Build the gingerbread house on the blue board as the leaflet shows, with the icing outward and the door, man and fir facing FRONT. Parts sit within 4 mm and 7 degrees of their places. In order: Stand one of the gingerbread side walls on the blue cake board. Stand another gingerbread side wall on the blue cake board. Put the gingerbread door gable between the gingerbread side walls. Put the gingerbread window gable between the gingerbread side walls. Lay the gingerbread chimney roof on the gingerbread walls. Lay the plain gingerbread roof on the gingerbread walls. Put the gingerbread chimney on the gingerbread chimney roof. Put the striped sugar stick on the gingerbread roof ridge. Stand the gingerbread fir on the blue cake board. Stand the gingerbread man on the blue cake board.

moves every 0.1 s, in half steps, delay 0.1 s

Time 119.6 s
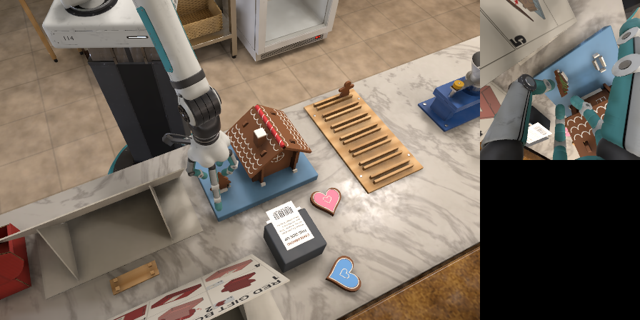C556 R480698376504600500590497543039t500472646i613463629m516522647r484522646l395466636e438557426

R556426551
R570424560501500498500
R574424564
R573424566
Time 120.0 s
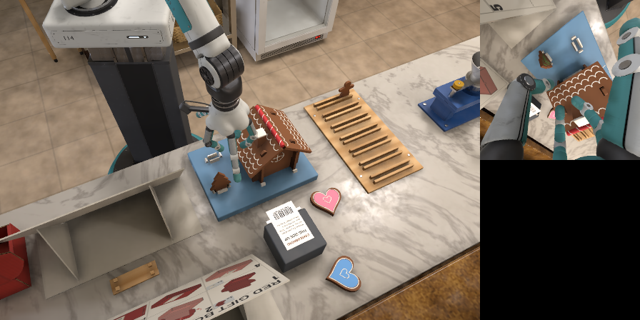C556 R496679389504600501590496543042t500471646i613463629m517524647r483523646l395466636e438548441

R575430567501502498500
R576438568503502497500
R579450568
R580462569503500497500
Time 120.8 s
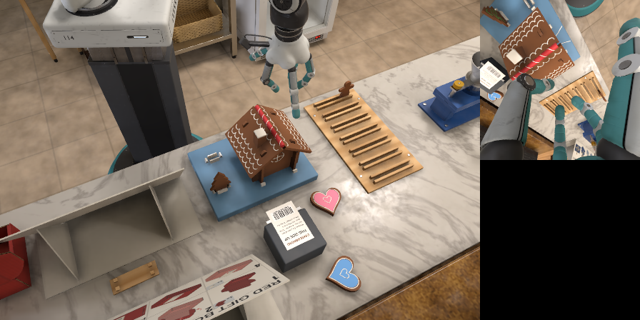C556 R532665420507600502591493542042t500471646i613463629m517524647r483523646l395466636e449548456

R582544570
R580552569501500496500
R579560568
R576564568
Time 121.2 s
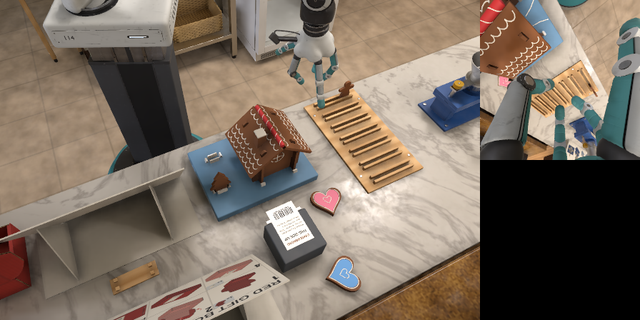C556 R548674434508600502591492541042t500471646i613463629m517524647r483523646l395466636e459556458

R576568568
R576568565501502496500
R576570565
R574568564
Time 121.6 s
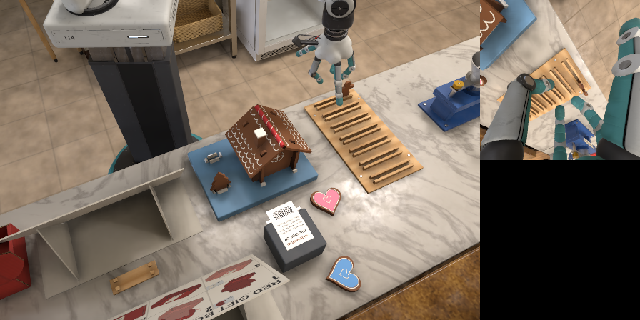C556 R568692451509600502591491540042t500471646i613463629m517524647r483523646l395466636e476576465

R567562558
R556552549
R539536532501500496500
R522522518
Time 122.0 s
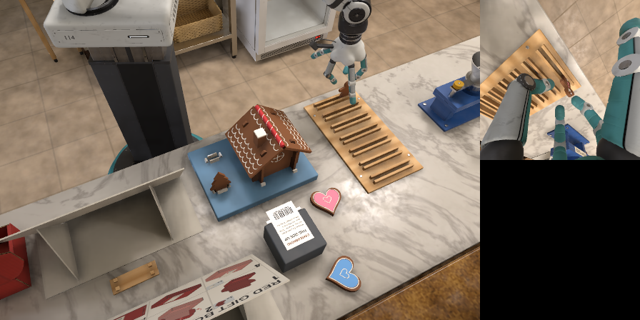C556 R581704462509600503591491540042t500471646i613463629m517524647r483523646l395466636e483595470

R509508508
hold
hold
hold
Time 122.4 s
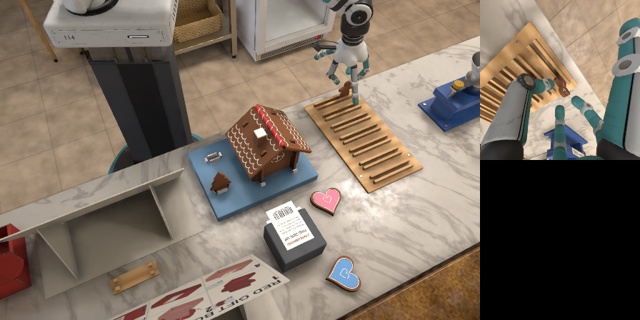C556 R582705464510599503591490540042t500471646i613463629m517524647r483523646l395466636e484597471

hold
hold
R495498496
hold
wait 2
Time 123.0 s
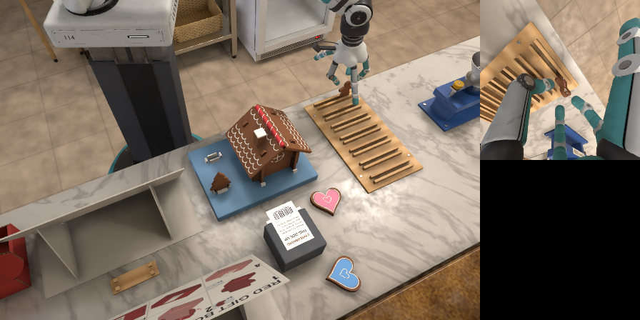C556 R582705463510599503591489540042t500471646i613463629m517524647r483523646l395466636e484597470

R497504500
R499514502
R499526502
R500530500t500501500m499498500r501499500l492497493
R500526500t500505500m497495500r503496500
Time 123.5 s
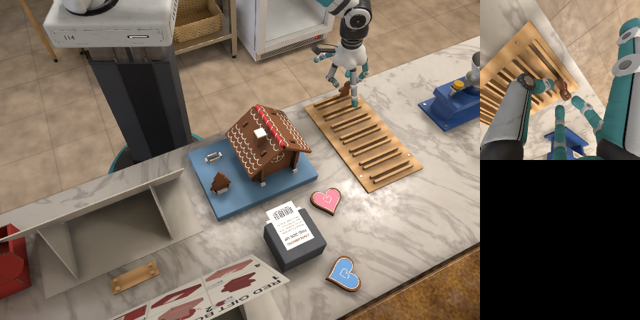C556 R582709463510599503591490540042t500471646i613463629m517524647r483523646l395466636e484600470

R499516502t500508500m495493500r505494500
R497506500t500510500m493491499r506492500l497499497
Rt500505500m496495499r503496500
Rt500505500m497496500r503496500
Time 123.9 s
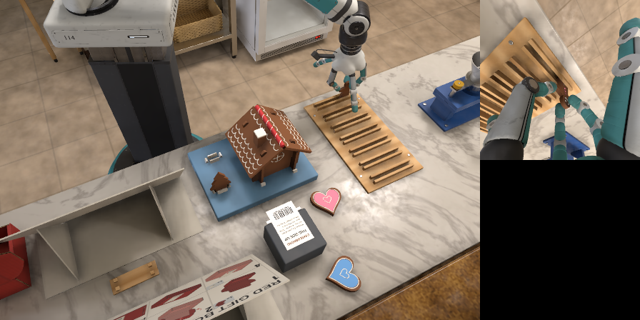C556 R583713463510599503591489540024t500481647i613463629m511516647r488517647l388463630e485604470

Rt500501499m499499499r501499499
Rt500504498i497501503m498497498r503497498l504501503
R497498500t500503498i494502505m497497498r503497498l506502505
Rt500504498i494502505m497497498r503497498l506502505
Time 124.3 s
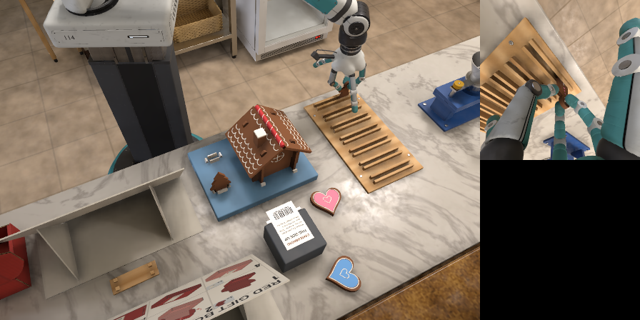C556 R583713463510599503591489540019t500484646i612464629m511513646r489515646l389463630e485604470

Rt500502499i494502505l506502505
Ri494502505l506502505
Ri494502504l506502504
R497496500i494502504l506502504
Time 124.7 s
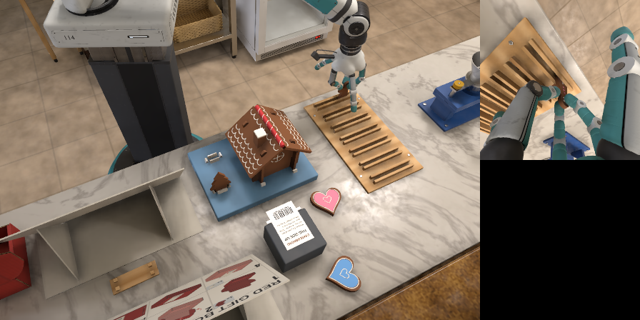C556 R583713463510599503591489540014t500487644i604466637m510511645r489513645l397466637e485604470

R497490500i494502504l506502504
R496480499i494502503l506502504
R491466498i494502503l505502503
R484454494
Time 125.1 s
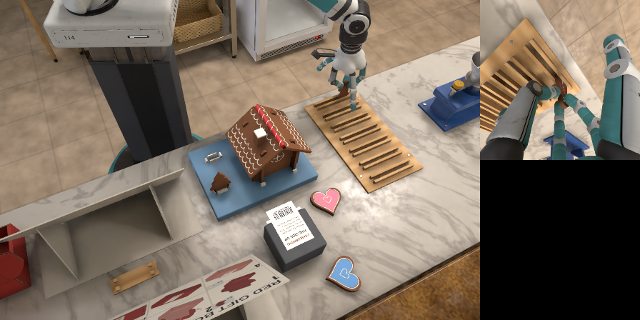C556 R583711463510599503591489540014t500487644i597468641m510511645r489513645l403468641e485602470

R466450488
R443452481
R418454471i500500501
R400458464
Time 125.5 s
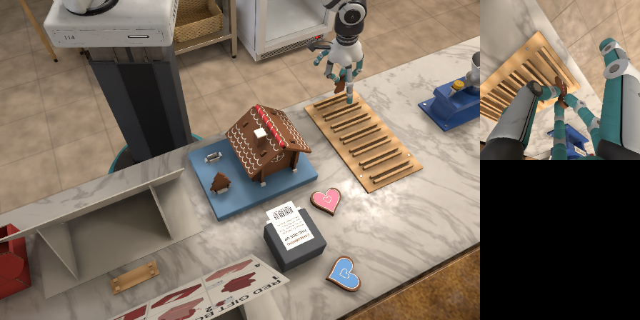C556 R573700460511599503591489541014t500487644i593470642m510511645r489513645l406469643e478581468

R393460461
R390462461
R390462461
R391462459
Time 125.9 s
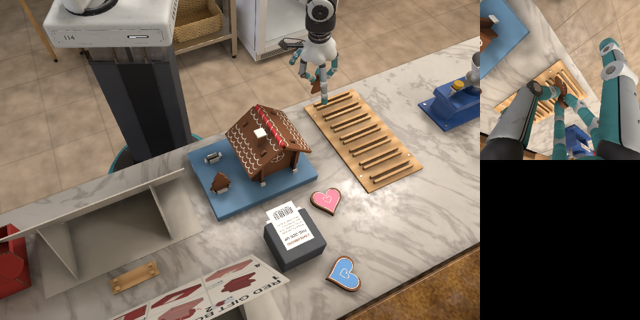C556 R553693452511599503591489540014t500487644i594470643m510511645r489513645l406469643e468565465

R391462459
R390462461502500501500
R390460461
R391462459500500500500
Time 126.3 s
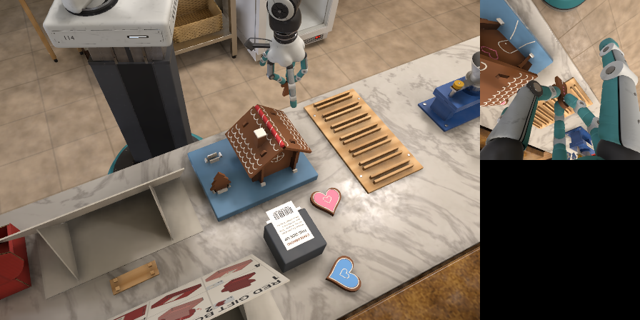C556 R526683441511599504591488540014t500487644i594470643m510511645r489513645l406469643e448546461

R394468459
R395474460
R400482461
R403492461
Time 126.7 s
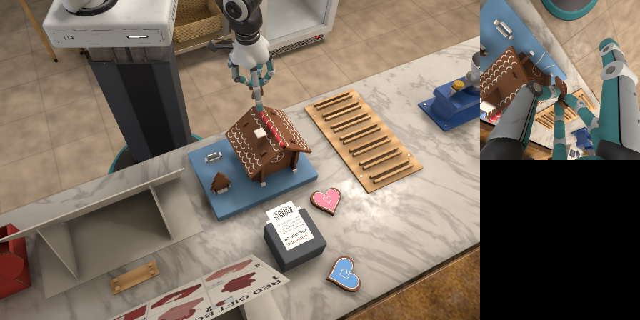C556 R503677432512599504591487540014t500487644i594470643m510511645r489513645l406469643e433537460

R408506458
R418520455
R431536451
R442550447500500503500
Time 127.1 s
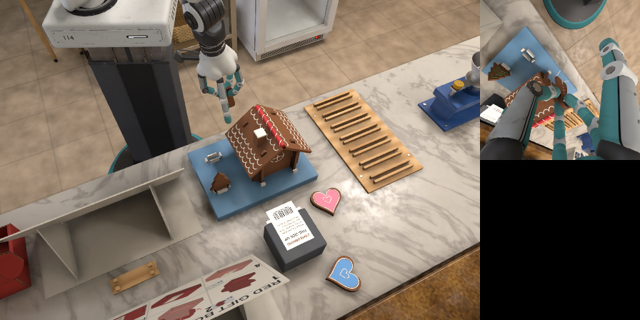C556 R485679423512599504591487540014t500487644i594470643m510511645r489513645l406469643e427536458

R454560439
R464568437
R474568440499500502500
R486560447499500502500
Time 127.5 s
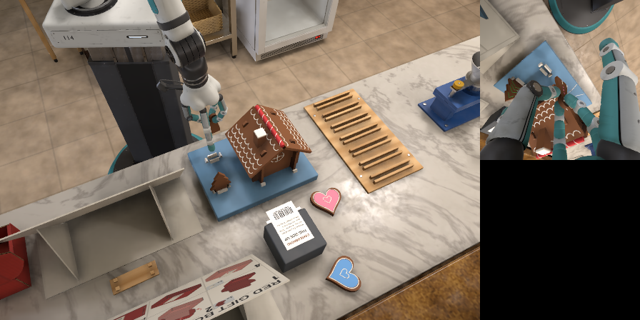C556 R475692410511599505591488540014t500487644i594470643m510511645r489513645l406469643e432542445

R492544462499500502500
R495526478
R496510492
hold
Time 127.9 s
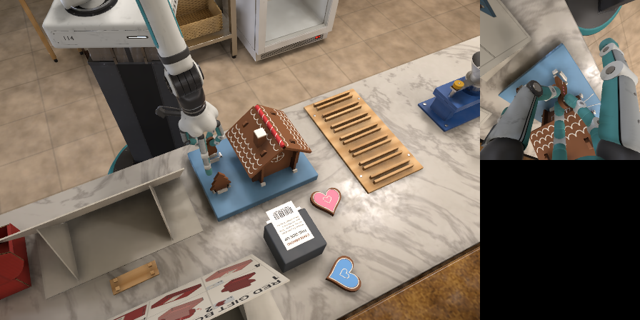C556 R474703401510599505591489541014t500487644i594470643m510511645r489513645l406469643e436550434

hold
hold
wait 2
R499498504
hold
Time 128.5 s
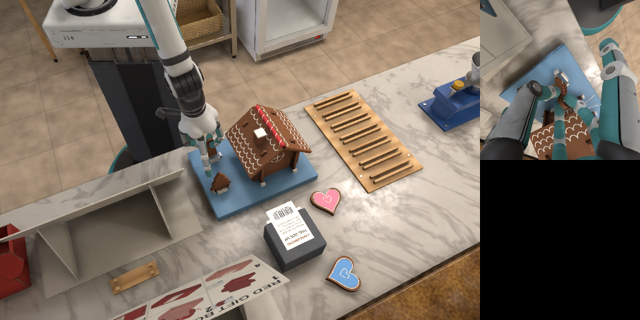C556 R474703400510599504591489540014t500487644i594470643m510511645r489513645l406469643e436550434

hold
hold
R499500504500502500500
R499504504500504497500
R498512506500504497500
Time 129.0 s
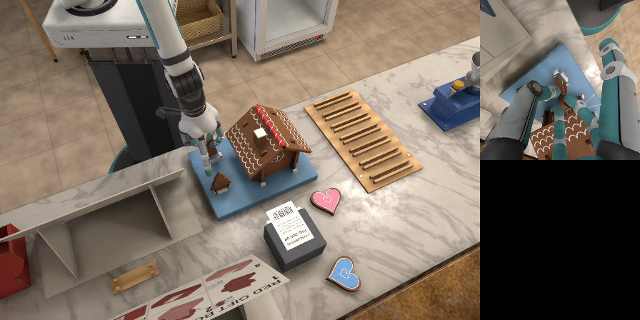C556 R474703401510599504591489540014t500487644i594470643m510511645r489513645l406469643e436550434

R498516506500504497500
R499516504
R499514502
R499510502
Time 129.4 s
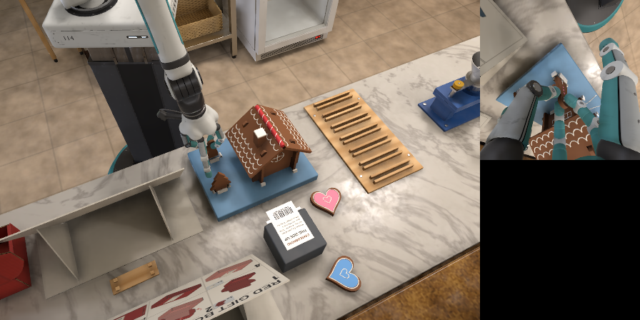C556 R474707402512599504592488538014t500487644i594470643m510511645r489513645l406469643e438553432

R499506502
R497502503
hold
hold
